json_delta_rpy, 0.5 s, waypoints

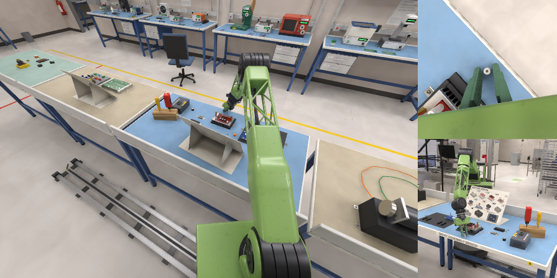R 1121 -37 1, 42 22 -88, 46 -89 0, 22. Base. Camera 19 189 852, 67 -5 -74, -8 -100 0

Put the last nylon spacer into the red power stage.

{"arm": {"position": {"x": -0.3, "y": 0.1, "z": -0.4}, "grip": 0.00}}
